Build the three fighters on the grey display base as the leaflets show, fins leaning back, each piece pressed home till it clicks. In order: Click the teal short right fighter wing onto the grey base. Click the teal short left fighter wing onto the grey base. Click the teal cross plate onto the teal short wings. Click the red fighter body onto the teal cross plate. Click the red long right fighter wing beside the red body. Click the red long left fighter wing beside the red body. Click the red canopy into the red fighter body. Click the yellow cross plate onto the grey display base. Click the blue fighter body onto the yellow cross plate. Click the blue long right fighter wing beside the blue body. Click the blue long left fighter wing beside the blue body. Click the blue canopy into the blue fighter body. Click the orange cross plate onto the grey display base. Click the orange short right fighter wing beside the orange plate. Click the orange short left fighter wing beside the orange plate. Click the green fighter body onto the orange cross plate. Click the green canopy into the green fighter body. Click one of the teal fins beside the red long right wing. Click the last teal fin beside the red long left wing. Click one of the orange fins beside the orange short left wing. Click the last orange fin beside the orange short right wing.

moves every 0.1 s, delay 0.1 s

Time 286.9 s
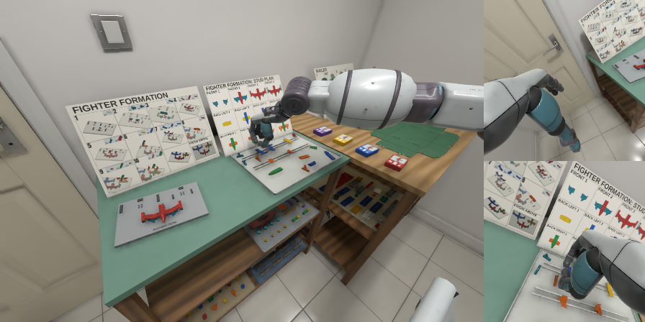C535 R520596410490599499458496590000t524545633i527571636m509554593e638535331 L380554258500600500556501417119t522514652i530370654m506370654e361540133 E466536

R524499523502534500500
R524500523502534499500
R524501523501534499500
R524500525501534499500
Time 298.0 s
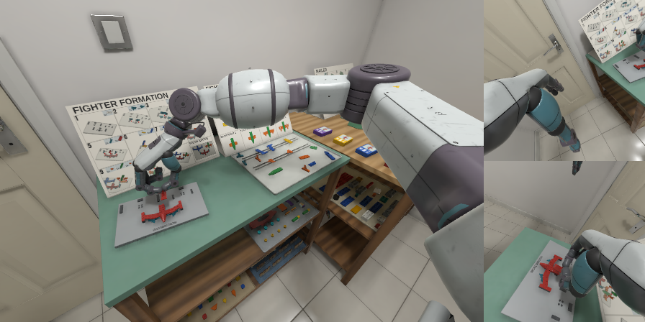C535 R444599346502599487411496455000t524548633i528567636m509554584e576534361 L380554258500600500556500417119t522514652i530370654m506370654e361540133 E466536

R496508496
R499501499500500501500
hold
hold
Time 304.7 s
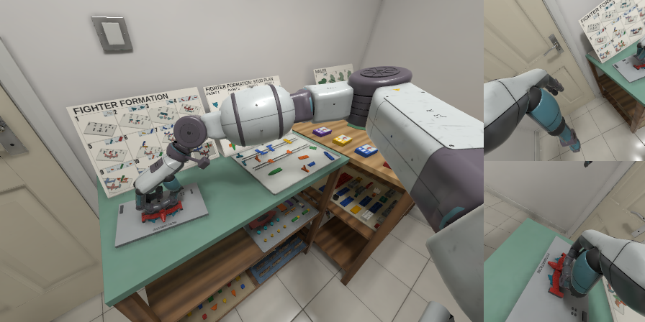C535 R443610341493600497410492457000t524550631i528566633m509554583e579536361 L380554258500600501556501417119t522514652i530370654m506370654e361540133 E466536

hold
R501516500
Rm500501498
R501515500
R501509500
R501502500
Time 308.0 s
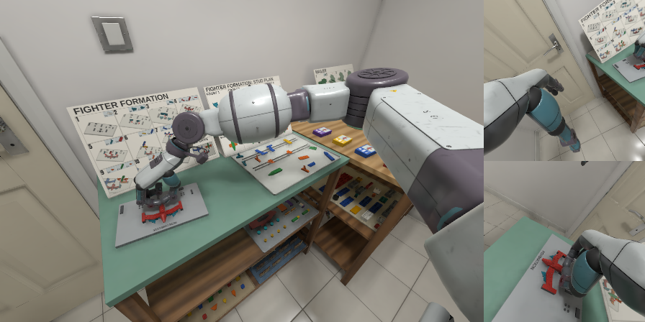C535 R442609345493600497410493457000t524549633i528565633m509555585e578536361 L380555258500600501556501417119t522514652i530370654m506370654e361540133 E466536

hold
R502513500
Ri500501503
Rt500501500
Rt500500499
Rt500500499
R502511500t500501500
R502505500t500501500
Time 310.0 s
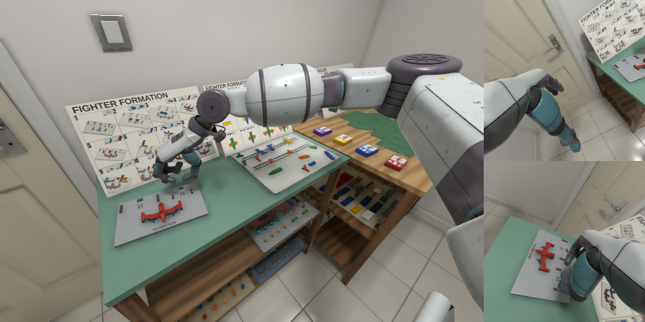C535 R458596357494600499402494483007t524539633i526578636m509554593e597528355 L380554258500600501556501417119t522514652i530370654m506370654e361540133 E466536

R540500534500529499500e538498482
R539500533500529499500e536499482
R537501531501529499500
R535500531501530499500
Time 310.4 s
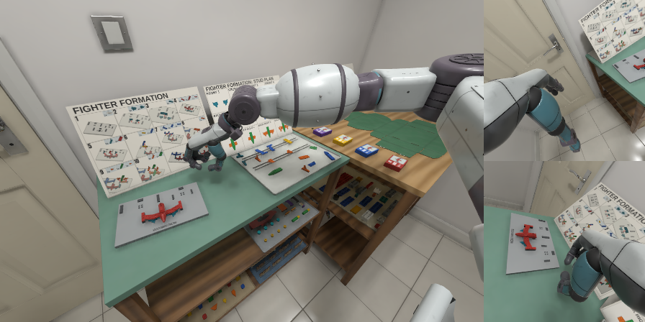C535 R475597371495600500403495524007t524538633i526578636m509554593e614528348 L380554258500600500556500417119t522514652i530370654m506370654e361540133 E466536

R534500530500530499500
R534500530500530499500
R533500529501529498500e512501492
R532500528501529498500e508498494
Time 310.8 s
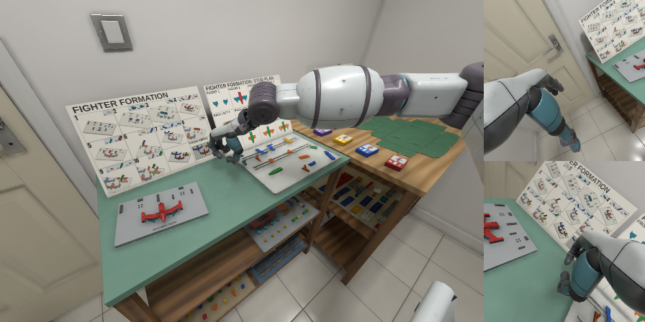C535 R489596384496600502422496562007t524538633i526578636m509554593e624530342 L380554258500600501556501417119t522514652i530370654m506370654e361540133 E466536

R532500528500530498500
R532501528500530499500
R532500529500530499500
R533500529500530498500
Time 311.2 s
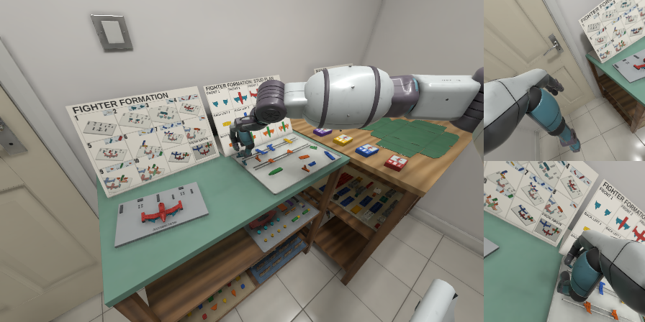C535 R503596396497600502455497589007t524538633i526578636m509554593e628531339 L380554258500600500556501417119t522514652i530370654m506370654e361540133 E466536

R533500529500530498500e497496502
R533500529500529498500e493494504
R533500530500529498500
R534500531500530498500
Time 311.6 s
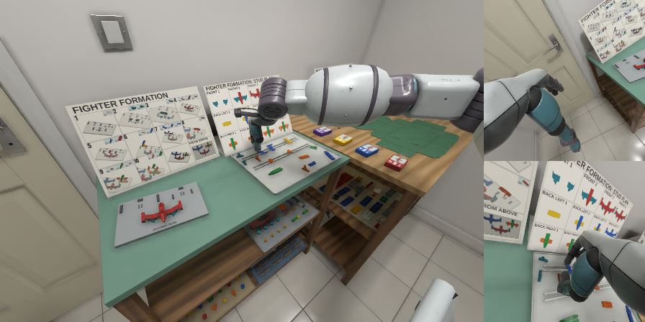C535 R517596408499600502496498600007t524538633i526578636m509554593e628531340 L380554258500600500556501417119t522514652i530370654m506370654e361540133 E466536

R536501532500530499500
R537500533500530499500e489497507
R539500534499529499500e489496507
R540499535499528499500e487496508
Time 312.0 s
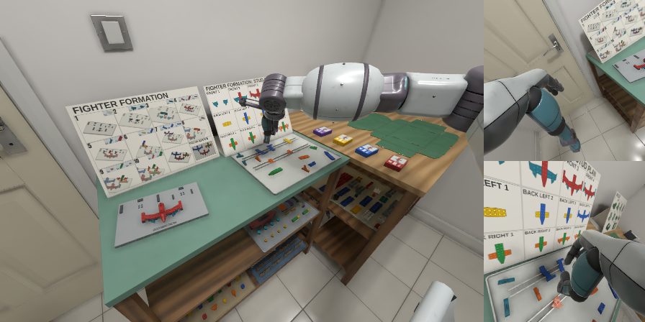C535 R532597421499600501538499593007t524538633i526578636m509554593e625531341 L380554258500600500556501417119t522514652i530370654m506370654e361540133 E466536

R541501536500527499500e487497508
R539504535500525498500e487498508
R537507533500521499500e487499508
R530513527500516499500e488503508
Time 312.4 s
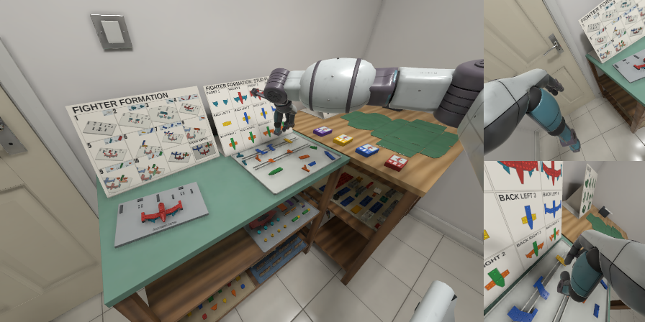C535 R549597435499600500570500571007t524538633i526578636m509554593e621529344 L380554258500600500556501417119t522514652i530370654m506370654e361540133 E466536

R521518519500511499500e490506507
R511519510500506499500e492504505
R504517504e495504504
R501509501
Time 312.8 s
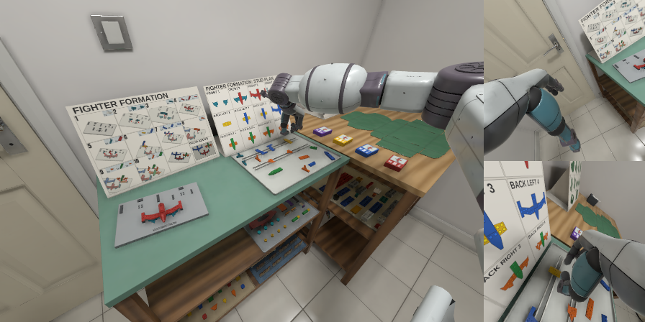C535 R559604444499600500582501558007t524538633i526578636m509554593e617531346 L380554258500600500556501417119t522514652i530370654m506370654e361540132 E466536

hold
R500500500
hold
hold
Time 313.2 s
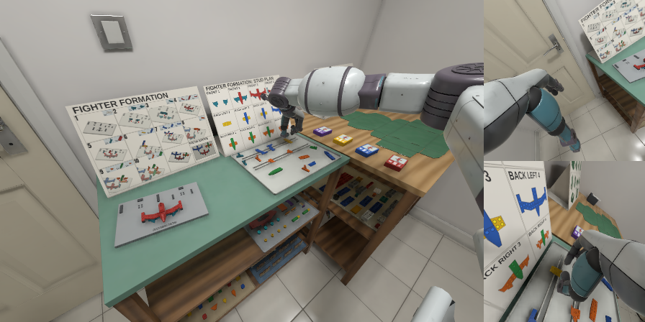C535 R559606444500600500582500558007t524538633i526578636m509554593e617532347 L380554258500600500556501417119t522514652i530370654m506370654e361540133 E466536

hold
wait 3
R497504503501501499500
R494509507
R493513508501500498500
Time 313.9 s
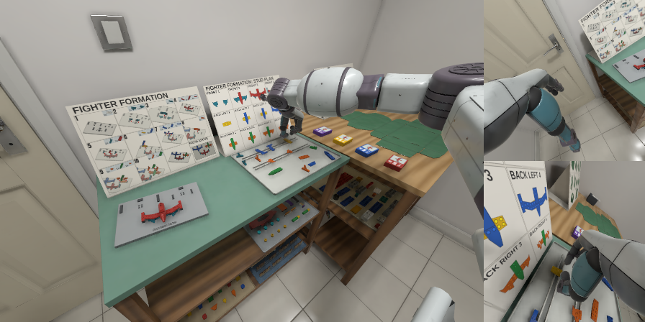C535 R559607445501600501582499557007t524538633i526578636m509554593e616532347 L380554258500600500556501417119t522514652i530370654m506370654e361540133 E466536

R495514507
R498512504
R500508501
R500505500
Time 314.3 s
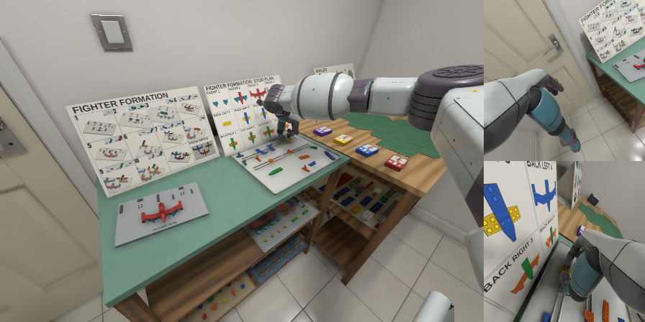C535 R557612447502600501582497557007t524538633i526578636m509554593e612533349 L380554258500600500556500417119t522514652i530370654m506370654e361540133 E466536

R500504500
hold
hold
Rt500503500i500498500
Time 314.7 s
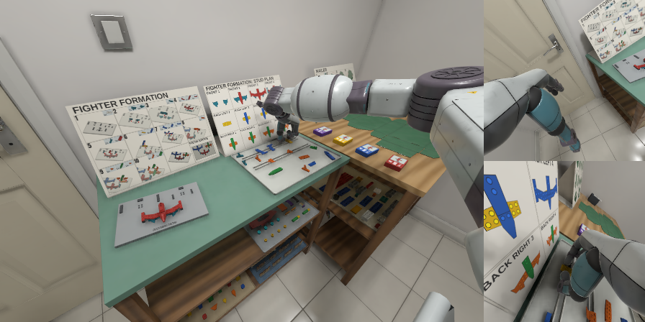C535 R557613447502600502582497557007t524538633i526578636m509554593e612534350 L380554258500600500556500417119t522514652i530370654m506370654e361540133 E466536

Rt501506500i501495500
Ri501495500
Rt500504500i501495500
Rt500499499i500498498
Rt500501498i500496497m500500498
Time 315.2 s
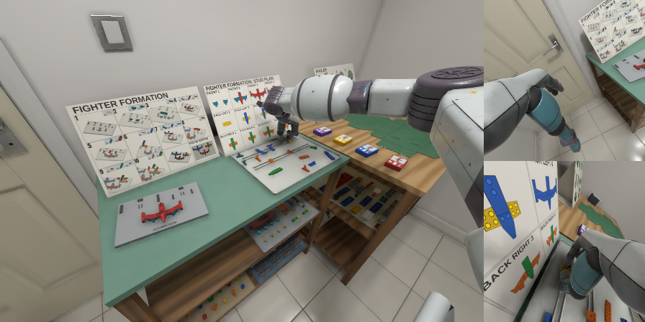C535 R557613448502600502582497557002t524542634i527575637m509554593e612534350 L380554258500600500556501417119t522514652i530370654m506370654e361540133 E466536

Rt501503498i501496497m500499496
hold
Rt501505498m500500496
Ri500496499m500500496
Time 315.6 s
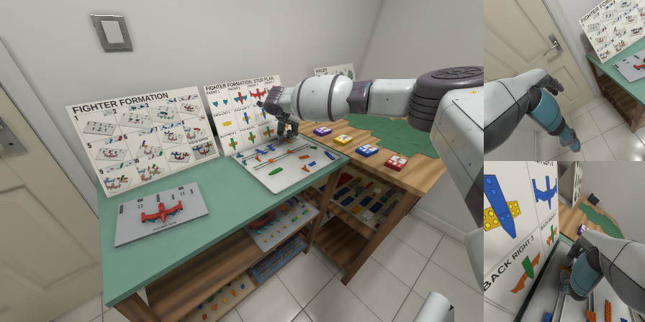C535 R557613447502600502582497557003t524541633i527574635m509553590e612534350 L380554258500600500556500417119t522514652i530370654m506370654e361540133 E466536

Rm500500496
R500499500m500500496
R500492499
R499484499m500500496
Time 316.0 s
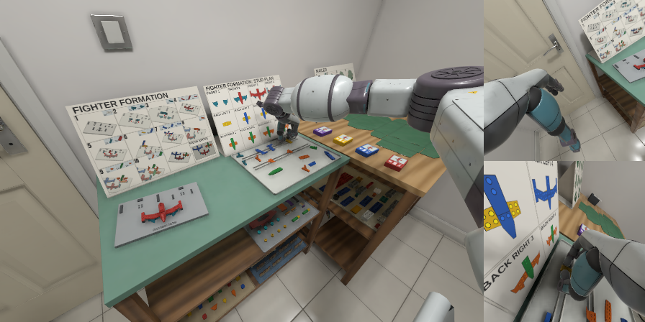C535 R557613447502600502582497557003t524541633i527574636m509553585e612534350 L380554258500600500556500417119t522514652i530370654m506370654e361540133 E466536

R493475495500499500500e502490499
R486471489500497500500m500500497e501488498
R474472481500495500500m500501498e501489498
R466479473499493500500e499490499
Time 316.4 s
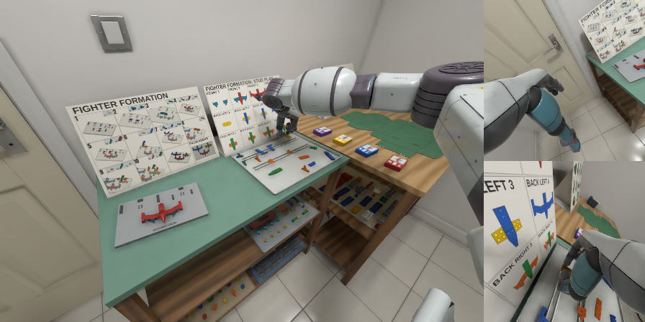C535 R554604445502600502581497559003t524541633i527574636m509554581e613531349 L380554258500600500556500417119t522514652i530370654m506370654e361540133 E466536

R458485469499491500500
R456491467499490500500m500502499
R455496466499489500500e491496504
R456499466499488500500e491496504
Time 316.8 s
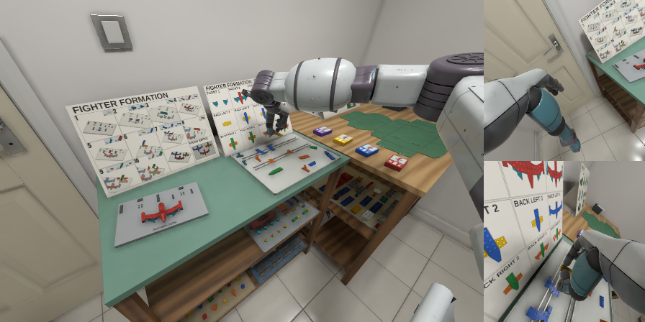C535 R538597433502600502573497568003t524541633i527574636m509555579e612528349 L380554258500600500556500417119t522514652i530370654m506370654e361540133 E466536

R455500466499487501500e490495504
R455500466499486501500e488496505
R455500466498486500500e485494506
R455501466498485500500e485495506
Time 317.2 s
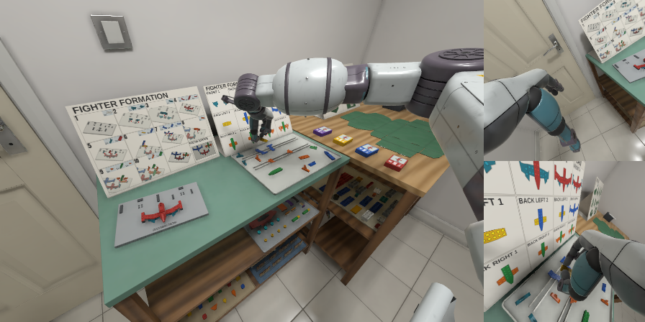C535 R520597419501600502559497581004t524541633i527574636m509556579e607526351 L380554258500600500556500417119t522514652i530370654m506370654e361540133 E466536

R454501466499485501500e484494506
R455501466499485501500
R455500466499484501500
R456501466498484501500e478497507
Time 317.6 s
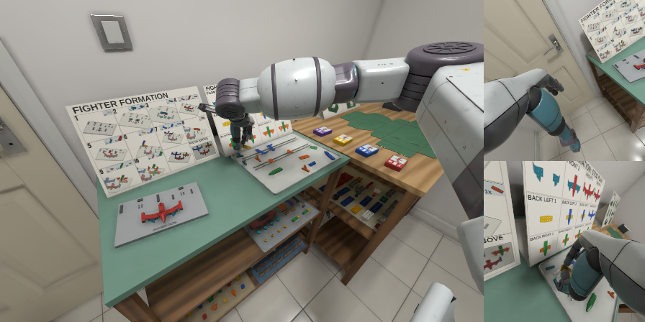C535 R501597405501600501541498591004t524541633i527574636m509556579e600524353 L380554258500600500556500417119t522514652i530370654m506370654e361540133 E466536

R456500467499484501500e477492506
R455500466499484500500 Le499500499
R455500466499485500500
R455499466499485501500
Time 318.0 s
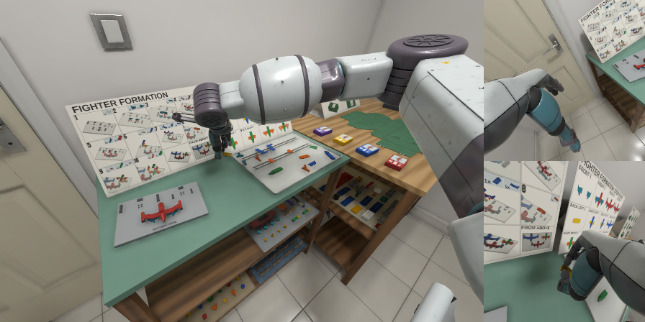C535 R482597390501600500518499598004t524541633i527574636m509556579e590521356 L380554258500600500556500417119t522514652i530370654m506370654e361540133 E466536

R456501466498485501500
R456501466499485501500e469495505
R455500467499485500500e465493504
R455500466499486500500e464495504 Le499500499
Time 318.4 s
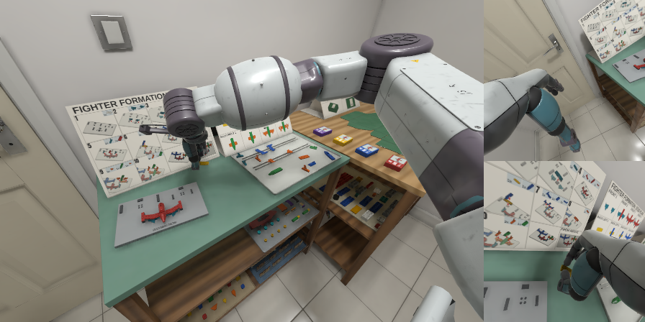C535 R463597376501600499497501600004t524541633i527574636m509556579e577520359 L380554258500600500556500417119t522514652i530370654m506370654e361540133 E466536

R455500466499487501500e464498503
R455499467499488501500e462498502
R456503467499489500500e459500501
R455504467499489501500e458499499
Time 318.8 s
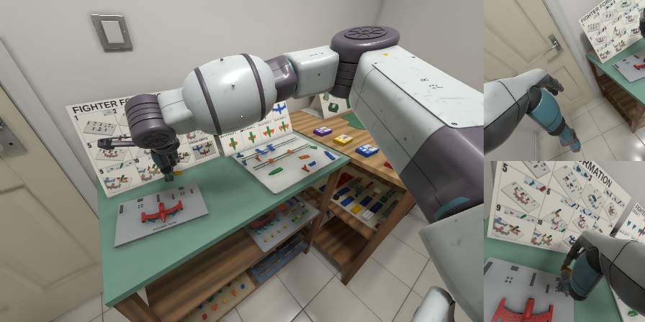C535 R445597362501600499478502598004t524541633i527574636m509556579e561518360 L380554258500600500556500417119t522514652i530370654m506370654e361540133 E466536

R458510468499490501500e459502498
R462514471500492501500
R471522478500494501500
R481526486500496501500
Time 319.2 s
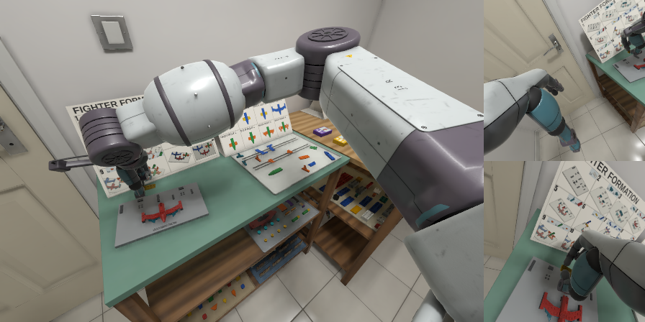C535 R427601349502600498464502593004t524541633i527574636m509556579e543519360 L380554258500600500556500417119t522514652i530370654m506370654e361540133 E466536

R492523494e488512500
R498518498e494507500
R500509500e500505501
Re502502501
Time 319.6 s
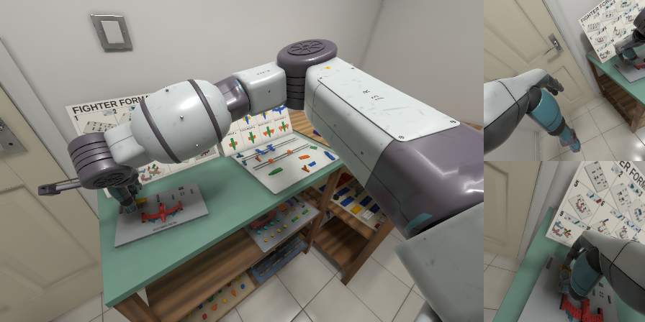C535 R422610345501600498461502592004t524541633i527574636m509556579e536524359 L380554258500600500556500417119t522514652i530370654m506370654e361540133 E466536

hold
hold
hold
hold
hold
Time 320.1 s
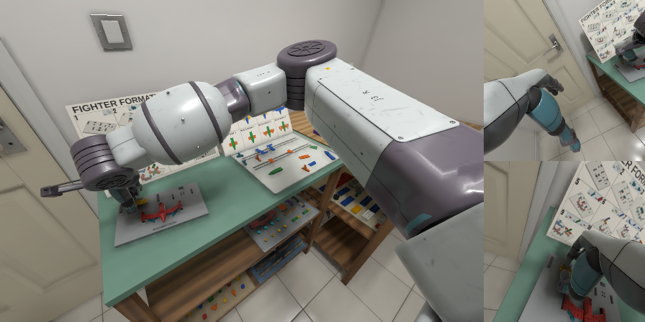C535 R422610345501600498461502592004t524541633i527574636m509556579e537524360 L380554258500600500556500417119t522514652i530370654m506370654e361540133 E466536

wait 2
R502502497501498499500
R503504495502496499500
R502505496502497500500
R501504499
R500504501
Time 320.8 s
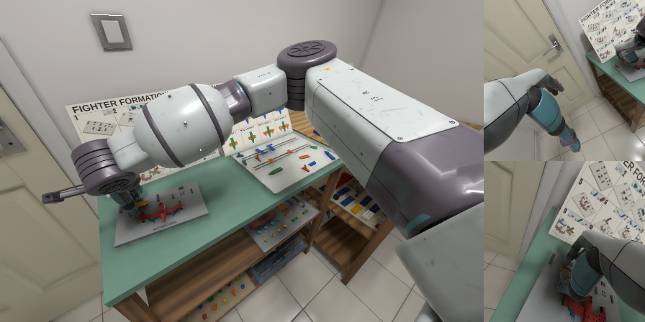C535 R423612344501600500458500591004t524541633i527574636m509556579e537524360 L380554258500600500556500417119t522514652i530370654m506370654e361540133 E466536

R500504500
R500503499
R501502499
R500502499
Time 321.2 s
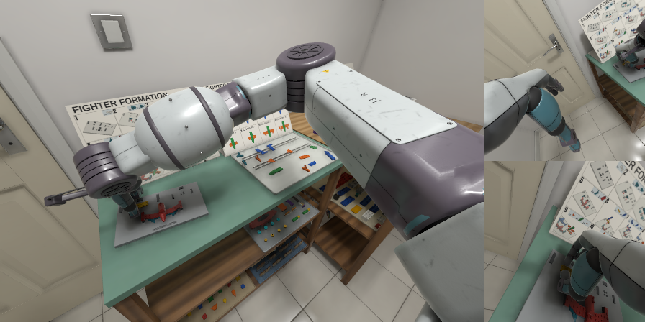C535 R423613344501600501458500591004t524541633i526575636m509556579e537525360 L380554258500600500556500417119t522514652i530370654m506370654e361540133 E466536

hold
R500502500
R500502501
R501502501
hold
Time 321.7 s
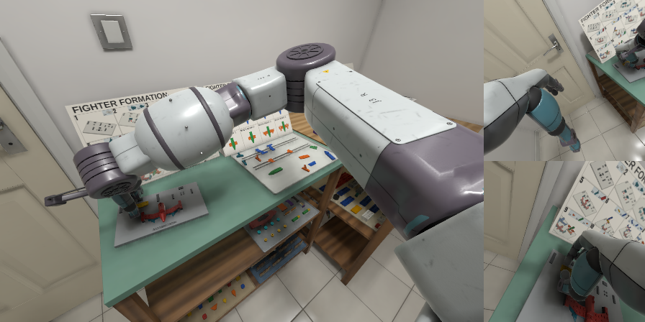C535 R422613344501600501458500591004t524541633i527575636m509556579e537525360 L380554258500600500556501417119t522514652i530370654m506370654e361540133 E466536

R501502500
R500502500
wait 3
R500501500t500506498i501494497
Rt500505499i501495498
Rt500501499i500498499
R500500500t500499500i500501500
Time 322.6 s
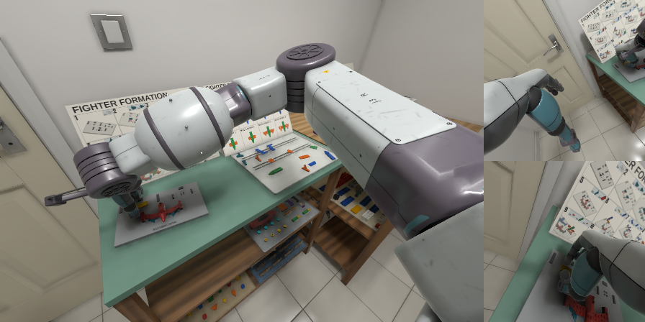C535 R422613344501600501458500591004t524541633i527575636m509556579e537525360 L380554258500600500556500417119t522514652i530370654m506370654e361540133 E466536

R500497500
R502494500t500498500i500502500
R507495503t500499500i500502500m500499503
R513498506499499501500m500499507e517497502
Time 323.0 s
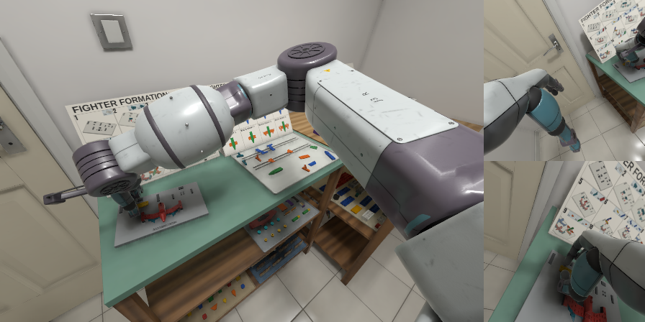C535 R423611344501600501458500591006t524540633i527576636m509556579e537525360 L380554258500600500556500417119t522514652i530370654m506370654e361540133 E466536

R510500505m500500507
Rm500500507
R500500500m500500507
Rt500502500i500498499m500499507
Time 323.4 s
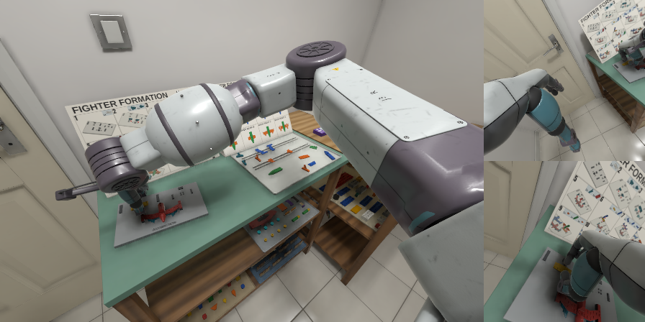C535 R426611345500600500457500590006t524539633i527577636m509555587e542524360 L380554258500600500556501417119t522514652i530370654m506370654e361540133 E466536

Rt500505501i500495500
Rt500505500
Rt500504500i501495500
Rt500503500i501495500
